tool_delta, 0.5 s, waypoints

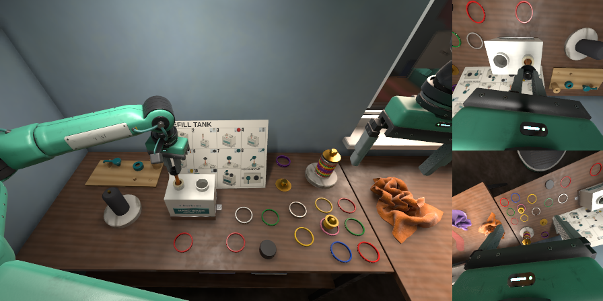R 304 277 242, 0 100 0, -98 0 19, 110. L -168 495 411, 0 100 0, -98 0 18, 19. Base. Camera 749, 0 71 70, 100 0 0

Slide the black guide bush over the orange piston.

R500500500 L498502515500500500497 B500500500
